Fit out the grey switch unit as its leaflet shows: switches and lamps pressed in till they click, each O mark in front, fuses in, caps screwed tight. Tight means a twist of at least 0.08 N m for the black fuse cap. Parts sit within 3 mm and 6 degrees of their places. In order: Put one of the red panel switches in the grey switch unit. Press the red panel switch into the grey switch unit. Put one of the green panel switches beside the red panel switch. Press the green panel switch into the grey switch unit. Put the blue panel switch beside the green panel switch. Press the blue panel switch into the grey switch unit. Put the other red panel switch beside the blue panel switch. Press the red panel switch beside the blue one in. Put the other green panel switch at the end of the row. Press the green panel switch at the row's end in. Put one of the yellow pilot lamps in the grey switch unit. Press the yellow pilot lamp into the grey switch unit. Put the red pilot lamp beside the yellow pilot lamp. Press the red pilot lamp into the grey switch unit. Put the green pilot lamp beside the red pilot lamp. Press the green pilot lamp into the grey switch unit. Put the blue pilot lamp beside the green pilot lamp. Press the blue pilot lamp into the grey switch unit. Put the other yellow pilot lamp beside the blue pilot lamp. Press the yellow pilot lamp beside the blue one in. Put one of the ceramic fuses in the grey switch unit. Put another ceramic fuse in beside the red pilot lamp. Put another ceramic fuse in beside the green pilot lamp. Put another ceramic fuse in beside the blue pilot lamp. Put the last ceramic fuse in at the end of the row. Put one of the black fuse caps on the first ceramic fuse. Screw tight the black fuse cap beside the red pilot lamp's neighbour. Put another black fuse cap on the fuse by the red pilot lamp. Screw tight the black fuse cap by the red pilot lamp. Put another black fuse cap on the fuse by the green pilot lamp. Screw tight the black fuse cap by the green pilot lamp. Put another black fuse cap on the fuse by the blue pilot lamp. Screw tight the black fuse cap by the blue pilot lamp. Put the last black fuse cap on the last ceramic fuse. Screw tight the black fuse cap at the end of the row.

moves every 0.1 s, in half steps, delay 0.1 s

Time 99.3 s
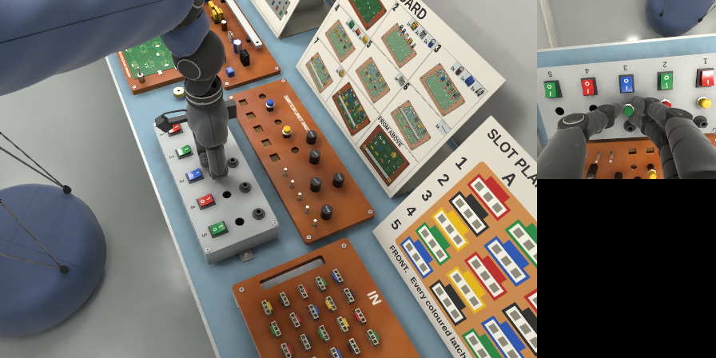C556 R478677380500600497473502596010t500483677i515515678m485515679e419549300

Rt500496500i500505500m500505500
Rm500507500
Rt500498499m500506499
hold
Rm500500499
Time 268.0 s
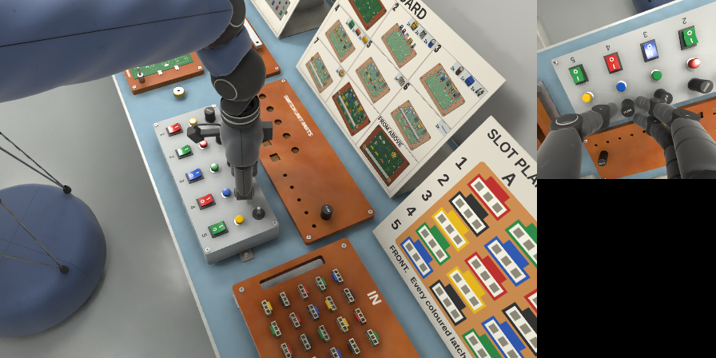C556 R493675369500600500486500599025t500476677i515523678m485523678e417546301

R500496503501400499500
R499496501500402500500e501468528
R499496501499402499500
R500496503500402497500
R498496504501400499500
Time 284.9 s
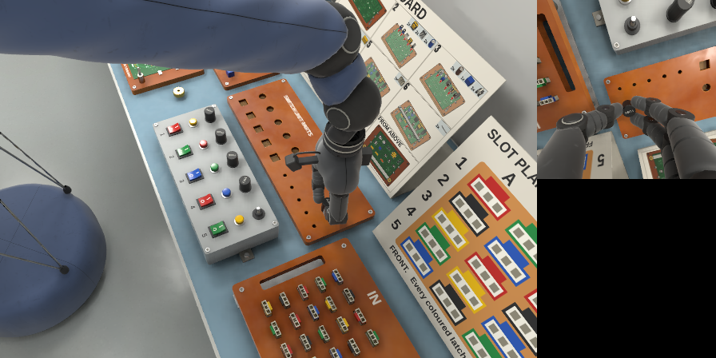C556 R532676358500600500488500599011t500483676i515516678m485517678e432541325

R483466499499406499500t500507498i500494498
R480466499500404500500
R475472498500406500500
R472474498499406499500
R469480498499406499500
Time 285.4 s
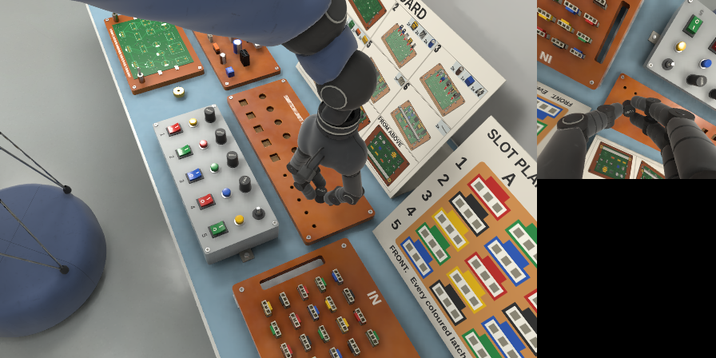C556 R528667358500600500418500557010t500484676i515516677m485516678e426527334

R467482499500406500500
R465488499500406500500
R466490498500406500500
R465492496500404500500
R463496498500404500500e488478526
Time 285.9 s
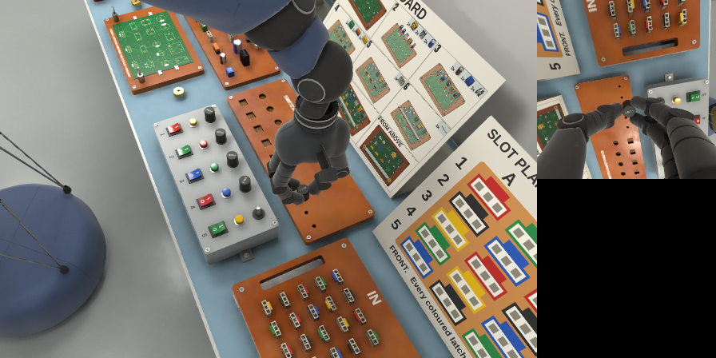C556 R519663357500600500406500465010t500484676i515516677m485516678e418514345

R465496499500406500500e488488505
R465496499501406499500e491496490
R463498498500406500500e490496485
R465498496500406500500e491498487
R465498499500406500500e491498487
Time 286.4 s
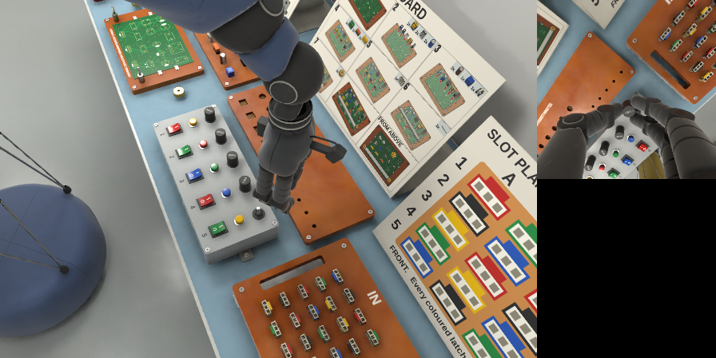C556 R509664357500600500467500406010t500484676i515516677m485516678e412510344

R465498499500406500500e491500481
R459504499500410500500e490512455
R459508499500420500500e490524431
R469514498500448500500e501530441
R483516499499478501500e512528463
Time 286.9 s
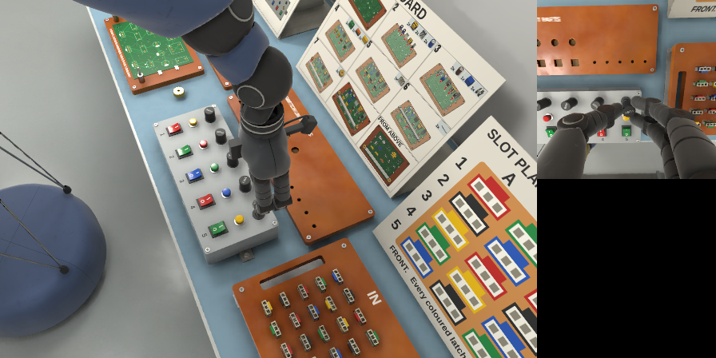C556 R501665356501600500539500408010t500484676i515516677m485516678e408510335

R491514502499494501500e516526475
R497508503e514524477
R497504503e511524477
Re510522478
R497498500
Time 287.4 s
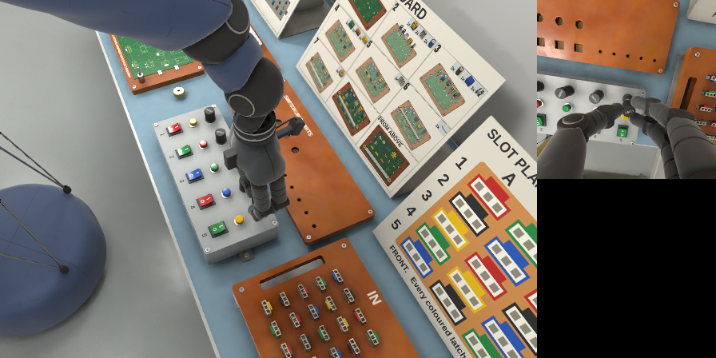C556 R499668356500600500549500413010t500484676i515516677m485516678e409515327

hold
hold
hold
hold
R499500501e511516488
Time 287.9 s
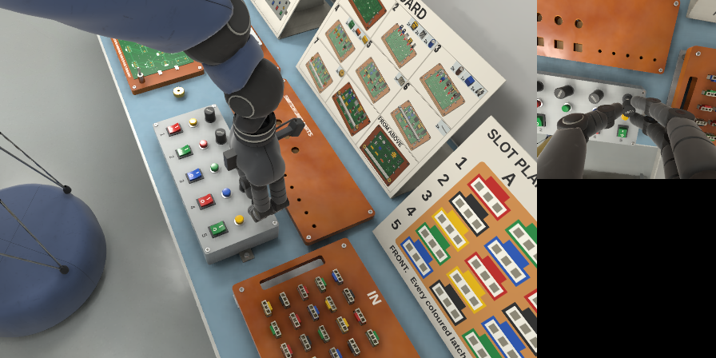C556 R499669356500600500549500413010t500484676i515516677m485516678e409516325

R501506504e514526480
R500512503e517530477
R499518501e518530478
R497518503e518526484
R496518501e517522493
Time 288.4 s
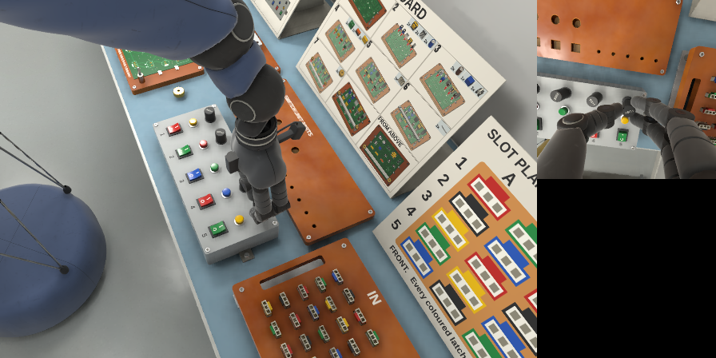C556 R500672356500600500549500413010t500484676i515516677m485516678e411521321

R497512500
R499508501500504500500
R499502501500530500500
R499500501500560500500
R499502501500586500500
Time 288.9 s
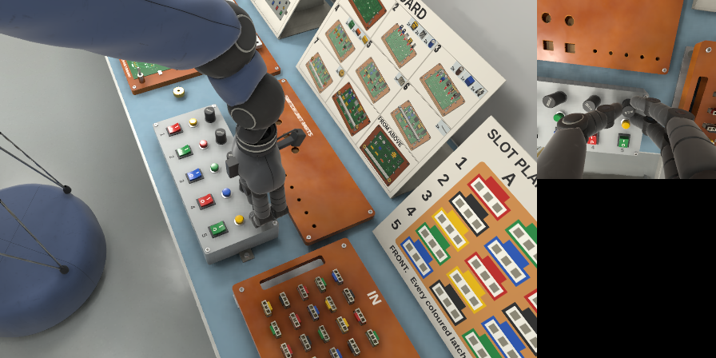C556 R500675356500600500535500406010t500483677i515515677m485516677e413525318

R499502501500600500500t500508497i500496499
R499500501500604500500
R499500501500604500500
R497502500501604501500
R497502500501602501500
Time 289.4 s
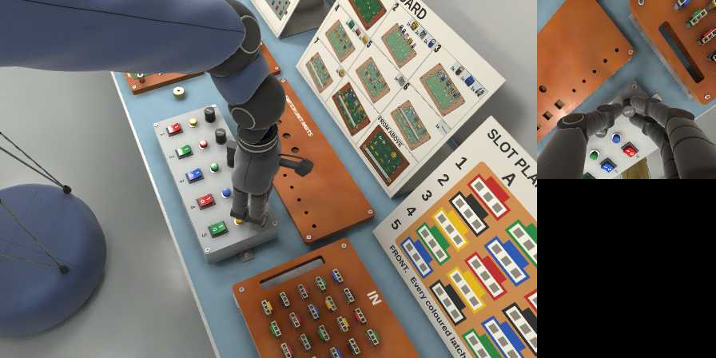C556 R500675356500600500456500410010t500483677i515516677m485516677e414533309

R496500501500600500500
R496500501500596500500
R496500501501590501500e509528486
R496500501500590503500
R494500502499596501500
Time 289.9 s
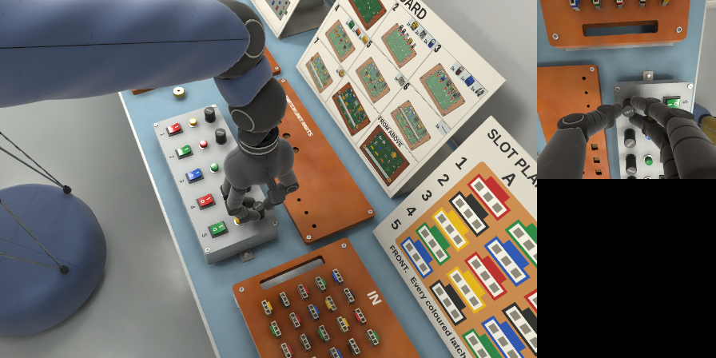C556 R501675356501600501403501477010t500483676i515516677m485515677e414541302

R494502502500602500500
R494502502501602501500
R494500502501602501500
R494500502499602501500
R493500504499602501500
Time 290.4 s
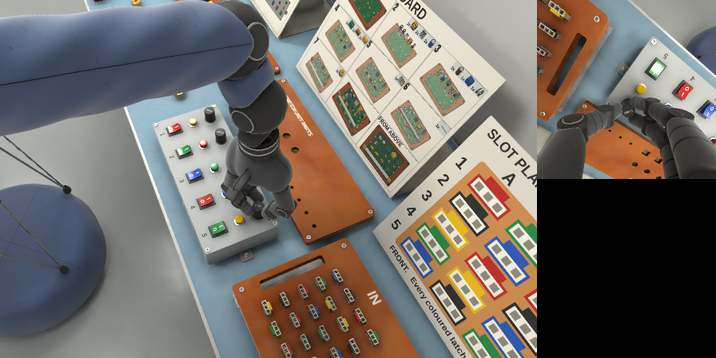C556 R501675355500600500422500563010t500483677i515515677m485514677e415550296

R494502505501602501500
R494502505501602501500i500498500m500498500
R493500504501602501500
R494500505500600500500
R494502505500598500500
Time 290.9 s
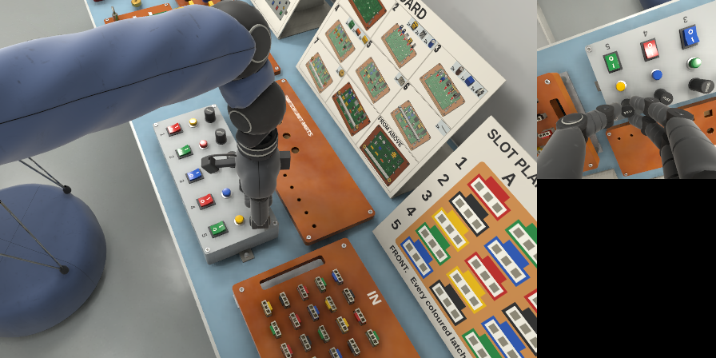C556 R500675355500600500504500600010t500482677i515514677m485514677e416558291

R494502505500598503500
R495502507501598501500
R495502507500598500500
R495500507500598500500
R495502507501596501500e507514499
